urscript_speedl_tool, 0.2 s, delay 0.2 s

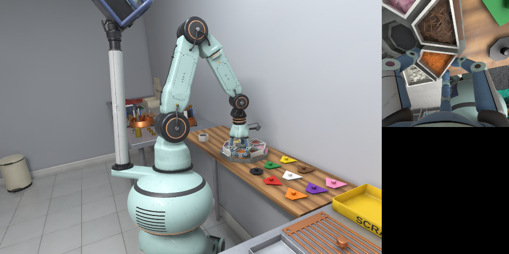R 195 471 1044, 1 100 1, -37 1 -93, 48, tips 0 -59 146, 16 10 145, -15 11 145. Camera 512, -3 29 96, 100 9 0

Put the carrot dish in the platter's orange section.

speedl(in_tool([0.000, 0.000, 0.000, 0.00, 0.00, 0.00]), a=5)
rq_move(71)
set_thumb([0.000, -0.062, 0.000])
set_index([0.147, 0.081, 0.005])
set_middle([-0.147, 0.081, 0.005])
